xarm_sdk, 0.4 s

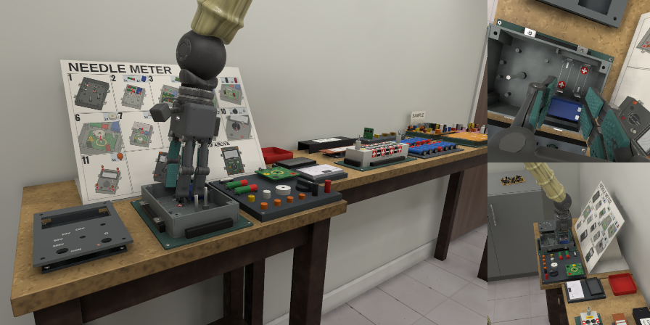R 703 -138 31, 6 16 -99, 96 -29 1, 47. Camera 268 216 219, 61 -75 -26, -77 -64 2
arm.set_servo_cartesian([703.0, -138.2, 31.4, 179.5, -9.7, 73.0])
arm.set_gripper_position(358)

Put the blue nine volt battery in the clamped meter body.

arm.set_servo_cartesian([702.8, -138.5, 28.4, 179.8, -9.9, 72.9])
arm.set_gripper_position(294)
